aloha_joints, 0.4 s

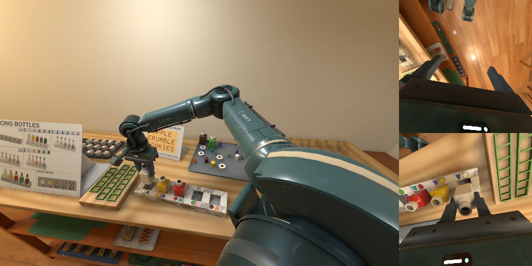R joints 102 40 -111 93 -82 76 -67, 496 -201 107, 0 -1 -100, 88 47 0, 39. L joints 114 48 -85 126 -63 98 -99, 316 156 280, 0 0 -100, 0 100 0, 110. Torso joints 388. Base. Head -48 31. Camera 90 -66 519, 57 -63 -52, -74 -67 0
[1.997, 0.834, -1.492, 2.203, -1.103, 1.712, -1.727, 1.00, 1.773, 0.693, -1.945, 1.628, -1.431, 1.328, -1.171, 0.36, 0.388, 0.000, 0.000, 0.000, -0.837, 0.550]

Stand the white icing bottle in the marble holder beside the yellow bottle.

[1.997, 0.835, -1.492, 2.203, -1.103, 1.711, -1.726, 1.00, 1.758, 0.684, -1.948, 1.631, -1.442, 1.313, -1.164, 0.01, 0.388, 0.000, 0.000, 0.000, -0.836, 0.550]
